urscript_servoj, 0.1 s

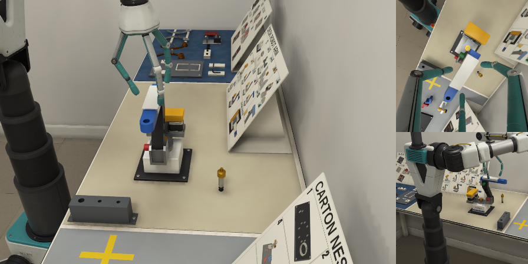R joints 102 47 -97 129 94 -84 73, 478 -119 285, 6 4 -100, 99 14 7, 90, tips 0 -33 200, 52 30 200, -52 31 199. Torso joints 422. Base. Camera 764 -874 686, -19 82 -55, 98 22 -1
servoj([1.7760, 0.8209, -1.6848, 2.2438, 1.6370, -1.4627, 1.2705])
rq_move(123)
set_thumb([0.000, -0.033, 0.200])
set_index([0.052, 0.030, 0.200])
set_middle([-0.052, 0.031, 0.199])
set_torso([0.422])
set_base([0.000, 0.000, 0.0000])

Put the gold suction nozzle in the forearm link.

servoj([1.7813, 0.8131, -1.6801, 2.2354, 1.6467, -1.4674, 1.2828])
rq_move(127)
set_thumb([0.000, -0.030, 0.200])
set_index([0.050, 0.029, 0.200])
set_middle([-0.050, 0.029, 0.199])
